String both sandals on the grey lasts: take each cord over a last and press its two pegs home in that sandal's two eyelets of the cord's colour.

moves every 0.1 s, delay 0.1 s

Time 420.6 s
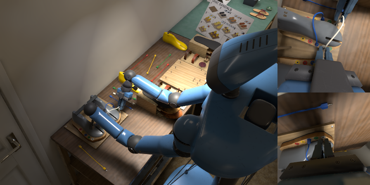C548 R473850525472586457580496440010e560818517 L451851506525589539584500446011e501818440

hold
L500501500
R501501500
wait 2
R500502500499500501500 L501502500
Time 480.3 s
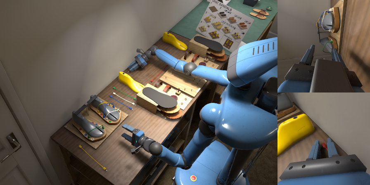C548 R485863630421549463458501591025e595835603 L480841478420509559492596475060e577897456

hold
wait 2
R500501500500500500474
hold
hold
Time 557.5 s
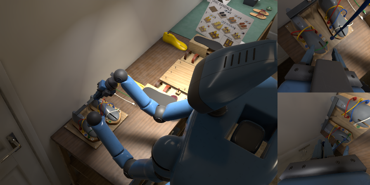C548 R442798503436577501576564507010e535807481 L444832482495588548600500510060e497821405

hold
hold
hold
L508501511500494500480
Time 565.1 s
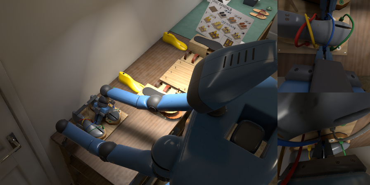C548 R438856499471587459581500442010e527794490 L422856477533588533574498433011e468793414

hold
R501499500500500501510 L501497501501500500510
R501499500500500501505 L501497501501500500505
hold
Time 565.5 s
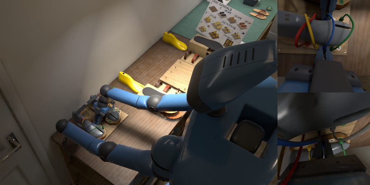C548 R438856499471587459581500442010e527794490 L422856477533589533574498433011e468793414

hold
hold
hold
hold
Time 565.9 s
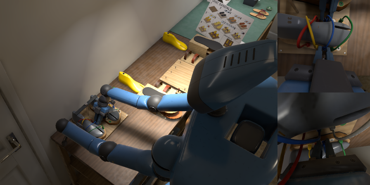C548 R438855500470587460581500442015e527794490 L422855478533588533574498432016e468793414

hold
R500502500 L500502499
hold
hold
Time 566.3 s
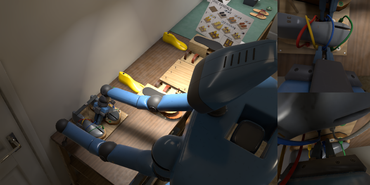C548 R438856500470587459581500442015e527794490 L422855478533588534574498433016e468793414

hold
hold
L500502500
hold
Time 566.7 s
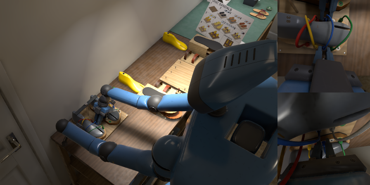C548 R438856500470586459581500442015e527794490 L422855478533588534574498433016e468793414

L500502500
hold
hold
R502495503 L497494497
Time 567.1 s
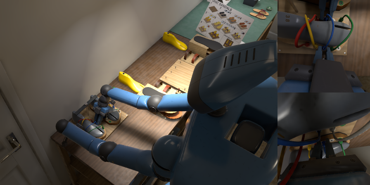C548 R438856500470587459581500442015e527794490 L422856478533588534574498433016e468793414

R505487508 L494487493
R511474515506496501500 L494478489501499499500
R517463521513491502500 L497472487503497498500
R520457528523486504500 L506473489505495497500
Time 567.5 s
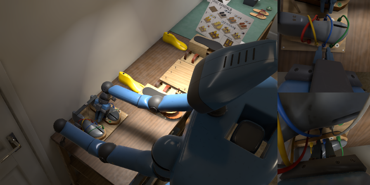C548 R440849503471588462582503443015e529797490 L420850475533588534574498433016e468794412

R523459535532483506514 L517478492505492497521
R524472545537483507500 L527484495504489498500
R524487553539485507527 L534489499503487499540
R520504558539486506500 L537494502500484499532
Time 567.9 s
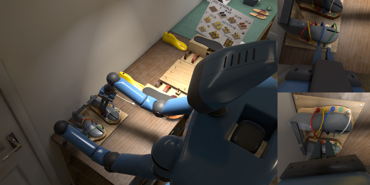C548 R450833519467594496591530471015e536805488 L426839471531584544582500443025e475806405

R515517560539485504528 L538498504498482500520
R511526559540483500500 L539501506497480501500
R509531556540481497500 L538503506496478501500
R508535552539479495500 L537505507496477500500
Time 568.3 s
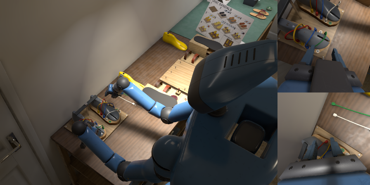C548 R456838544457582539590540514043e547816485 L442837473517585549594500467060e491820401

R507535548538479494500 L535507508497477500500
R506530539532483494500 L529507507498481500500
R504523528524487494500 L522506505499486499500
R502515517516491496500 L513505503500491499500
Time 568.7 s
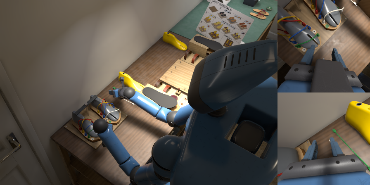C548 R459850563449560562583517552043e556822484 L456839476501588548600500497060e506827398

R502509509509495498500 L507504502500495500500
R501505504505497499500 L503502501500497500500
R501503502 L502501500
hold
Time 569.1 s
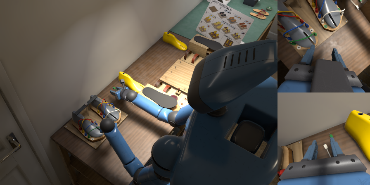C548 R460855570444549567577501564043e558823485 L461840477495588547600500510060e510829397

R500502501 L501501500
hold
hold
hold
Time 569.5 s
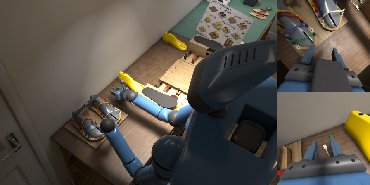C548 R460856571444549567577500564043e558822485 L461840477496588547600500510060e510829397

R499507501500500500482
R498513503
R499515503501500500500
R499515502
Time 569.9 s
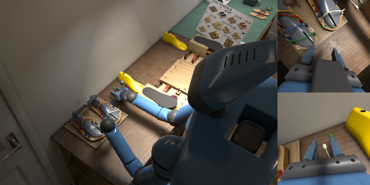C548 R460859571444549567577500564043e557822486 L461840477496588547600500510060e510829397

R499512501
R500507500
hold
hold
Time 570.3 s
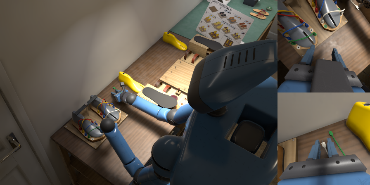C548 R459863572444548567577500564025e556821487 L461840477496588547600500510060e510829397

R500501500500500500474
hold
hold
hold
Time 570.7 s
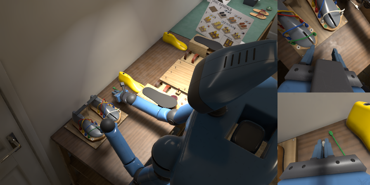C548 R459863572444548567577500564010e556821487 L461840477496588547600500510060e510829397

hold
hold
R501493499499500500500
R502482499497502501500
R507466497488508508500
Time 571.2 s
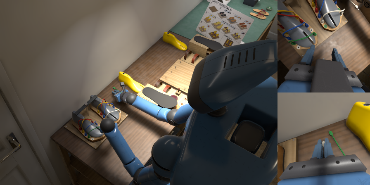C548 R459862572444548567577500564010e557821486 L461840477496588547600500510060e510829397

R512453493478513515500
R515445487471514518500
R516441481468512519500
R515440476468508518500
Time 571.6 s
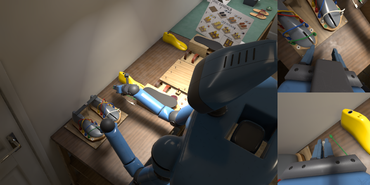C548 R464843569444557561583531546010e560823486 L461840477496588547600500510060e510829397

R513442471470504517500
R510446465472500514500
R507450458475497510500
R502457451479495506500
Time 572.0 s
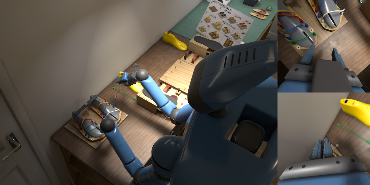C548 R470818556433564537573566518010e561822489 L461840477496588547600500510060e510829397

R497466445482494503500
R491479439486493500500
R486491436490493497500 L500502500
R481504437493494495500
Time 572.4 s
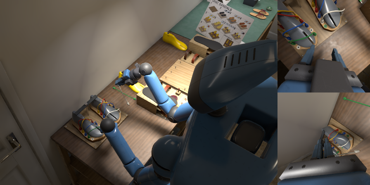C548 R469802533427567514569573505010e556820489 L461840477496588547600500510060e510829397

R479513440495494494500
R482516449497495494500
R486514461499497494500
R491510475500498496500
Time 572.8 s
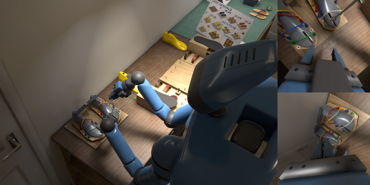C548 R461806507433574503574567506010e551820481 L461841477496588547600500510060e510829397

R495505486
R498503493
R500502497
R500501499500499499500
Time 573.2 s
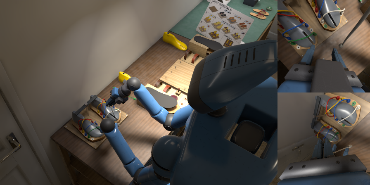C548 R459809499436576502576564507010e549820477 L461841477496588547600500510060e510829397

hold
R500501500500500500500
hold
hold
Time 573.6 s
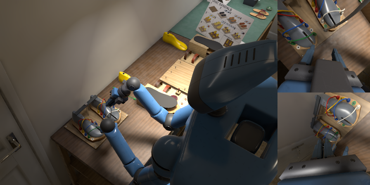C548 R459809499436577501577564508010e549820477 L461841477496588547600500510060e510829397

hold
hold
hold
hold
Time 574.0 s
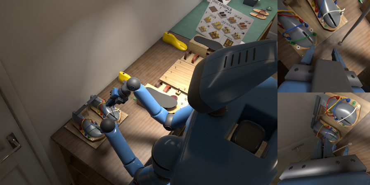C548 R459809499436577501577564507010e549820477 L461841477496588547600500510060e510829397

hold
hold
hold
hold
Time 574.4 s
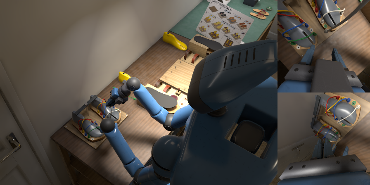C548 R459809499436577501577564507010e549820477 L461841477496588547600500510060e510829397

hold
hold
hold
hold
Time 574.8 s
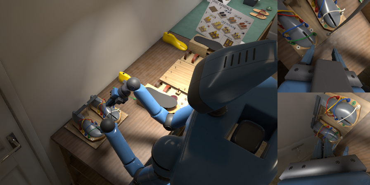C548 R459809499436577501577564508010e549820477 L461841477496588547600500510060e510829397

hold
hold
hold
hold
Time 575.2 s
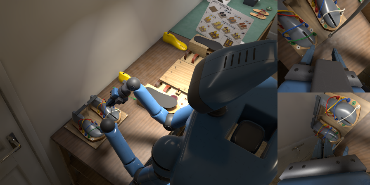C548 R459809499436577501577564508010e549820477 L461841477496588547600500510060e510829397

hold
hold
hold
hold
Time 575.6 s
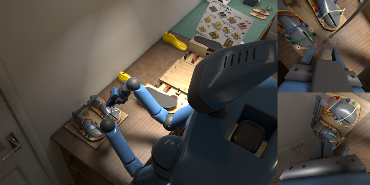C548 R459809499436577501577564508010e549820477 L461841477496588547600500510060e510829397

hold
L505500506501490502490
L509500513501480504476
L510500518501476504500
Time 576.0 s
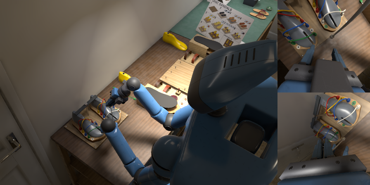C548 R459809499436577501577564508010e549820477 L462841478492588547599501516060e511829397

L509500520501477504468
L505500519501481503500
L502501516501487502500
L500501509500493501500
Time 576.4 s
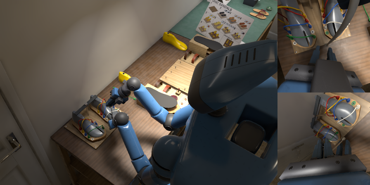C548 R459809499436577501577564507010e549820477 L466840486472586542588506547028e516829400

L499501503
hold
hold
hold
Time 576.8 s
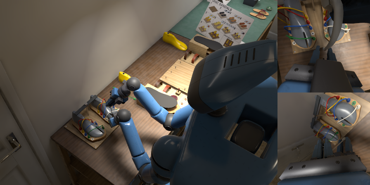C548 R459809499436577501577564508010e549820477 L465840489469586540585506553028e516828403

hold
hold
L502501499
L503501499500500500472
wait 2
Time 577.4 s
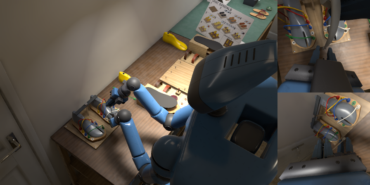C548 R459809499436577501577564508010e549820477 L466840489469586540585506552028e516828402

hold
hold
hold
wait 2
R498506500496501498500 L495501496498505499500
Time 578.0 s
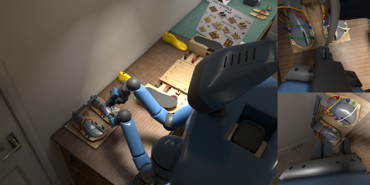C548 R459809499436577501577564507010e549820477 L466840489469586540585506552011e516828402

R494513500492503494500 L487500490496511498500
R490524501485505489500 L474499482493520497500
R486535502479508484500 L464500475491529496500
R484542502475511481500 L456501470493537495500
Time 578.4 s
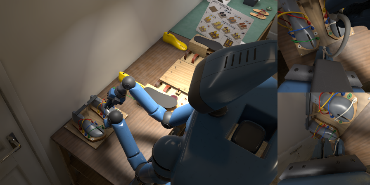C548 R456816499446583491584554493010e546818479 L458840483481590539595507531011e511827403

R483545501474514480500 L454503469497541495500
R485546500476516481500 L457507473503539497500
R487545499479516482500 L460512478508535498500
R489541497483513486500 L470517485509526498500
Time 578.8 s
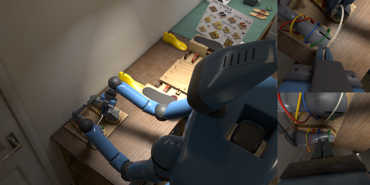C548 R448836500468589467590518460010e538809485 L439842470510591541596501473011e494821402

R490536495489510492500 L484521495507515499500
R493527494495506496500 L495519502504507500500
R496515494 L501513505
R498507496 L503507505
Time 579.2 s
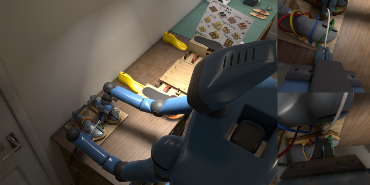C548 R445849498474587458585500447010e533802488 L432849468522586546589502454011e486817400

R500504498 L503504503
R500502499
L500502500
hold
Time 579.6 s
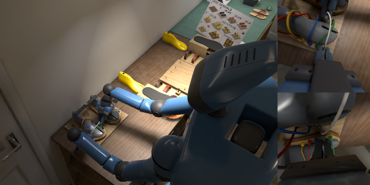C548 R444851496473587458585501447010e532802487 L433851470521586546589503454011e486817400

L501501500499500500500
hold
hold
hold
